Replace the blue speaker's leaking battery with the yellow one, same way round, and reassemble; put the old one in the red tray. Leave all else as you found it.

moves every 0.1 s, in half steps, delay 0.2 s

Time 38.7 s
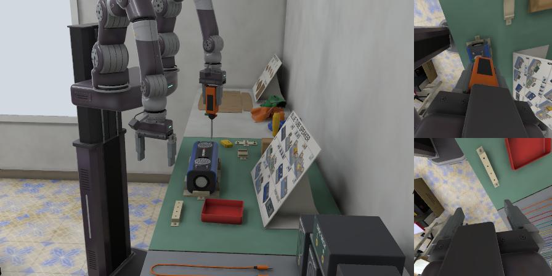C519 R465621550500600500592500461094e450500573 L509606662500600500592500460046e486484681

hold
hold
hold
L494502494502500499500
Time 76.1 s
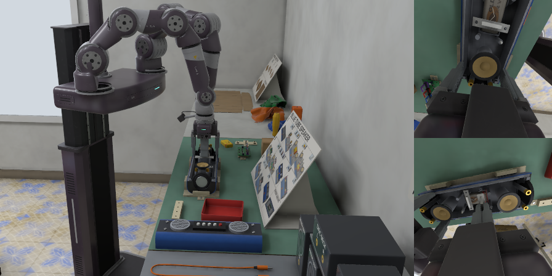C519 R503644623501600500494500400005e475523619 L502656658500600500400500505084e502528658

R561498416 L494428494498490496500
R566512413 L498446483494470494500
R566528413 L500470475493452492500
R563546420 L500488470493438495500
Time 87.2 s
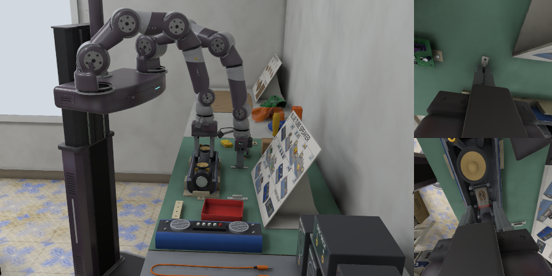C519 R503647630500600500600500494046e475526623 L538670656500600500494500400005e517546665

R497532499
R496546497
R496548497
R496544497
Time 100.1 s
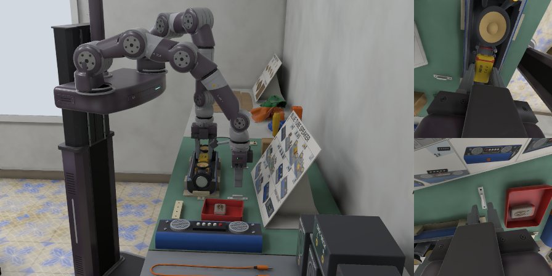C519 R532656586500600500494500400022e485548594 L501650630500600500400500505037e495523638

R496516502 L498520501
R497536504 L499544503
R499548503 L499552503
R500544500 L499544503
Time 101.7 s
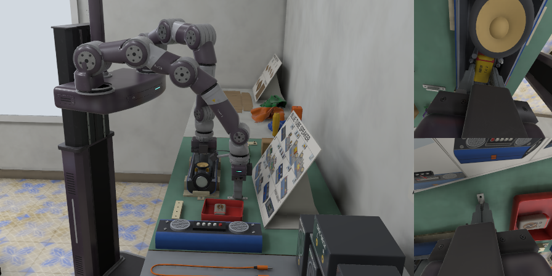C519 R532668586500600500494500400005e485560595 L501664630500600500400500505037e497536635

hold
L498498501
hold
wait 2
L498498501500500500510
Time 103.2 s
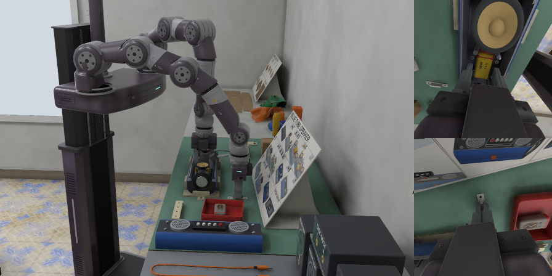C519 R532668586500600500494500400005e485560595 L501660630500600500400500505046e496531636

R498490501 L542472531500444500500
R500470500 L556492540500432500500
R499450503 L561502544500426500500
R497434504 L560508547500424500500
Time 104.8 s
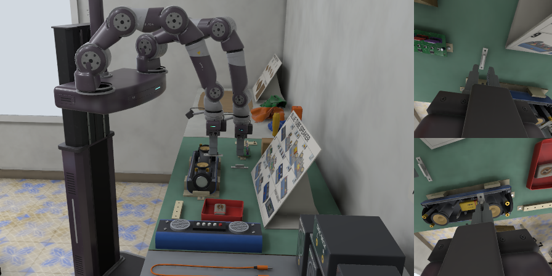C519 R509638616501600500494500400005e475520613 L538657656500600500494500400022e517532664

R485570515 L499498498
R495562503
R497540499
R497518499
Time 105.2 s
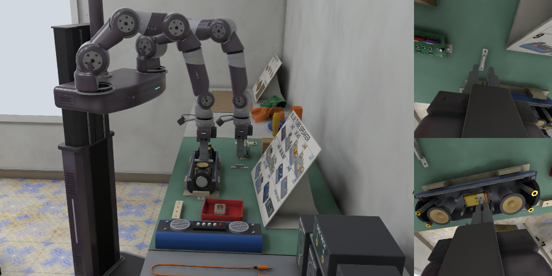C519 R502650624499600500494500400005e476528620 L538658656500600500495500400022e518533664

hold
hold
hold
hold
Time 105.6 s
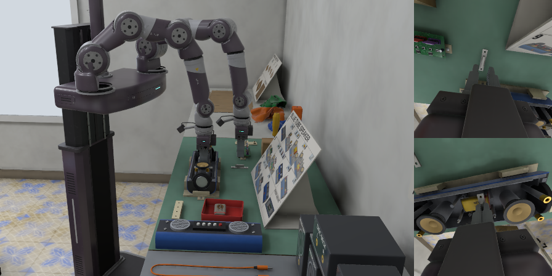C519 R502655624500600500494500400005e477533620 L538658656500600500494500400022e518533664

hold
hold
hold
R499498498
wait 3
R497500499
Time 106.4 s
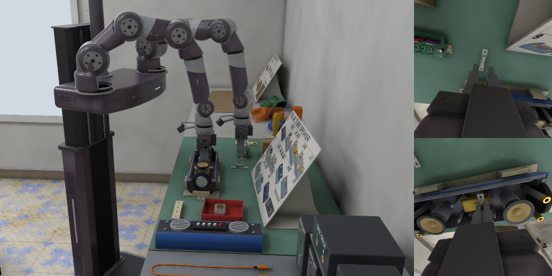C519 R502655624500600500494500400005e477533620 L538658656500600500494500400022e518533664

R496504497
R498508496
R498510496
R499510498
R497510499
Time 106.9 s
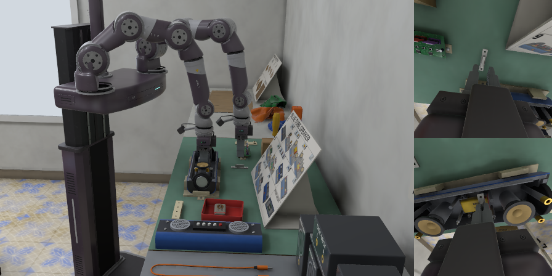C519 R502657624500600500494500400005e478534620 L538658656500600500494500400022e518533664

R497510499
R497514499
R497512499
R497514499
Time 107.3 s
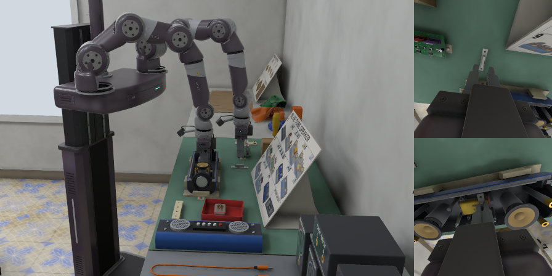C519 R502659624500600500494500400005e478536620 L538658656500600500494500400022e518533664

R497520499
R499520498
R499500498
hold
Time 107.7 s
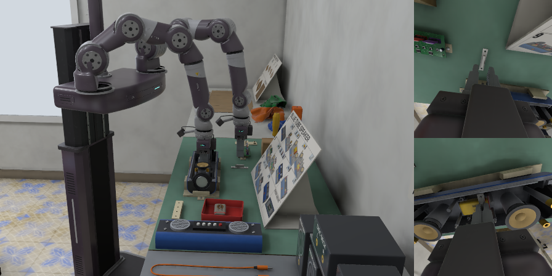C519 R502659624500600500494500400005e478537620 L538657656500600500494500400022e518533664

hold
hold
hold
hold
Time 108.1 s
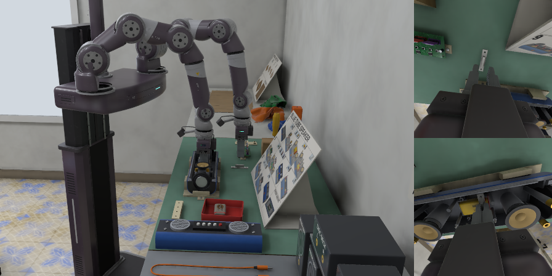C519 R502659624500600500494500400005e478537620 L538658656500600500494500400022e518533664

R497498499 L497518499
R497496499 L497538499
L497548499
L498544501
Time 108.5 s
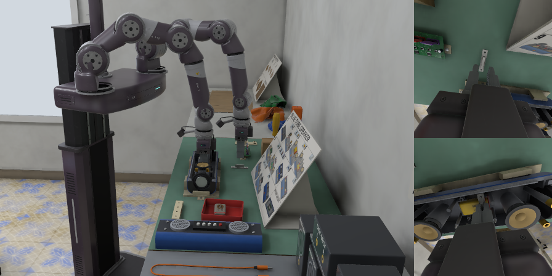C519 R502659624500600500494500400005e478537620 L538660656500600500494500400022e518534664

L497536499
L497524499
L497512499
hold
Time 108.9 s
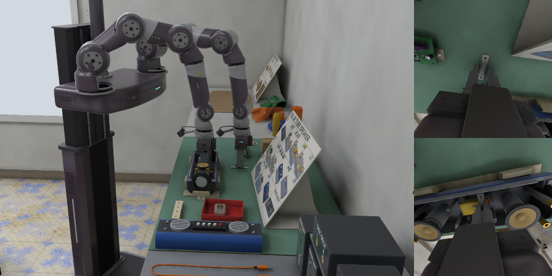C519 R502659624500600500494500400005e478536620 L538669656500600500494500400022e519543664

hold
hold
L499498498500502500478
hold
hold
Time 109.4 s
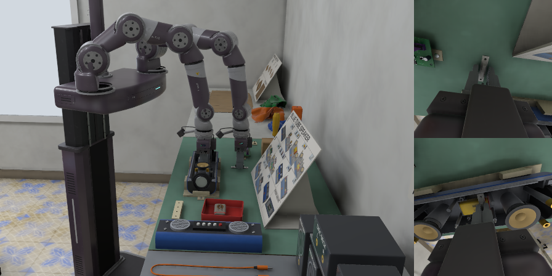C519 R502659624500600500494500400005e478536620 L538670656500600500494500400022e519545664

hold
hold
hold
R497498499
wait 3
R497498499500500500515
hold
hold
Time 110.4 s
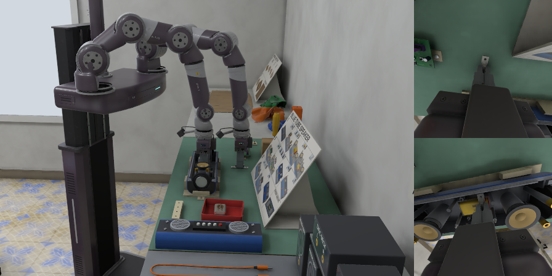C519 R502659624500600500494500400005e478536620 L538670656500600500494500400005e519545664

hold
R497490499
R498466501
R498440501 L498488501
R500420500 L496466500
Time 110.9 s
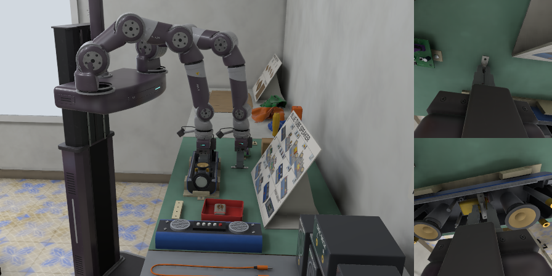C519 R502659624500600500494500400020e478536620 L538670656500600500494500400005e519545664

R499420487 L496446500
R498438455 L494430497
R499462423498500501532 L484424491
R502482401 L461424478
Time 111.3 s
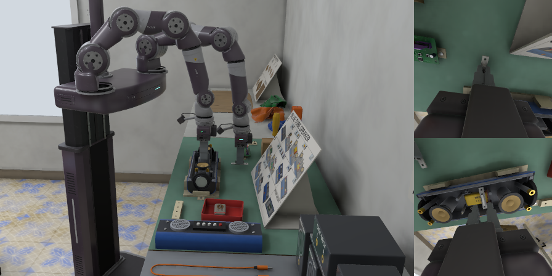C519 R502644623501600500494500400020e474523619 L538664656500600500494500400005e519539664

R503494389 L438428466501498502500
R502500384 L424432457
R500500384 L415438453
R501500385 L406456449
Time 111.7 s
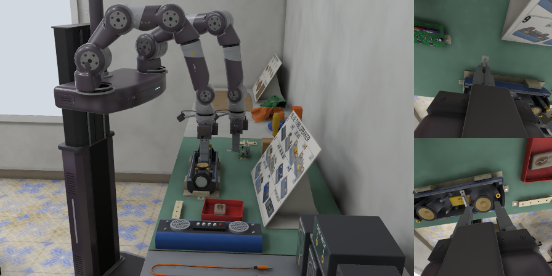C519 R503639605500600500494500400052e473519606 L531649652501600500494500400005e513524661

R502500384 L402480447498498501500
R502504384 L403508448
R503506386 L417536457
R503508386 L445562471
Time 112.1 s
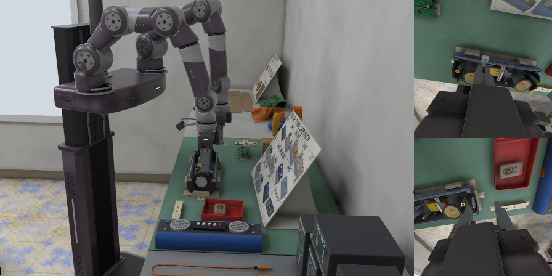C519 R503640581500600500494500400052e473520590 L513640642501600500495500400005e501514652

R505508385 L473572485
R505508385 L493562495
R503508386 L498542501
R502506387 L498520501
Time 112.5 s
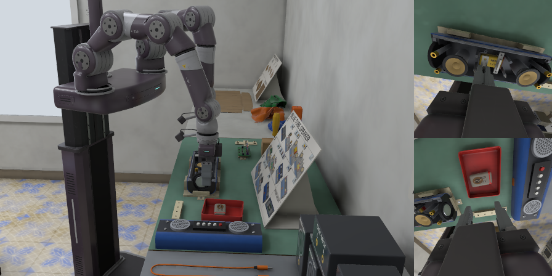C519 R504641557500600500494500400052e471525575 L501651635500600500495500400005e496523641

R503506389 L496506502500500500500
R503508393
R503514409
R500522443
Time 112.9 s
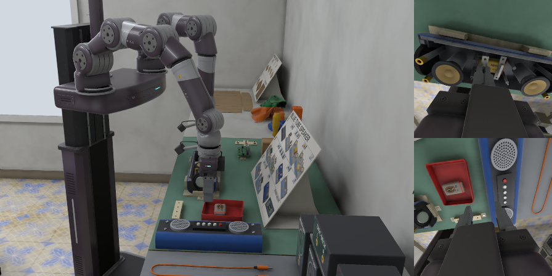C519 R505643534500600500494500400052e468534562 L501657635500600500495500400005e497529640

R499526473
hold
R500504500500502500500
L499498503
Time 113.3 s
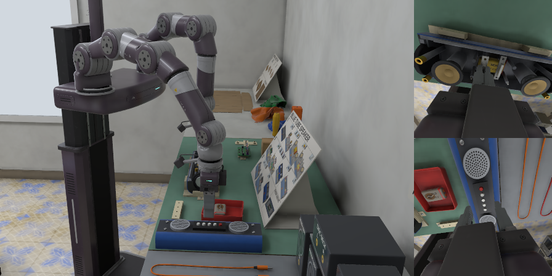C519 R505647520499600500494500400052e467543556 L501657635500600500495500400005e497529640

hold
hold
hold
hold
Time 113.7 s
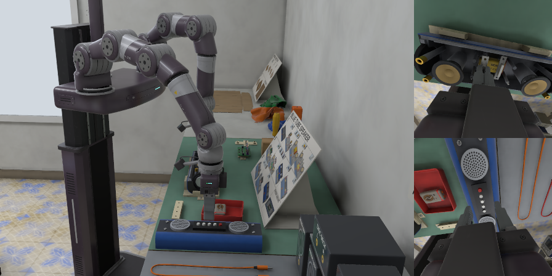C519 R505648520499600500493500400052e467545555 L501657635500600500495500400005e497529640

R498496505 L500500504
hold
hold
hold
hold
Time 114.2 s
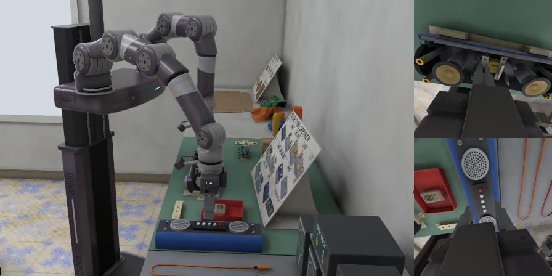C519 R505648520499600500493500400052e467544555 L501657635500600500495500400005e498529640

L501504502
L502508504
L502510504
L499510503
L499510503
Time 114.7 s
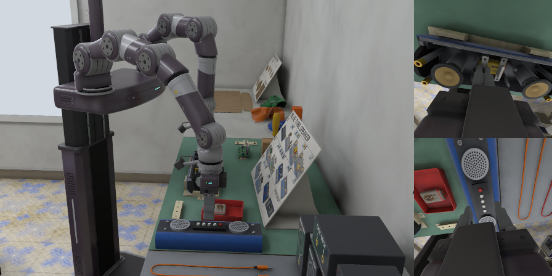C519 R505648520499600500493500400052e467544555 L502658635500600500495500400005e498530640

L499510503
L499512503
R500498504 L499516503
L499512503
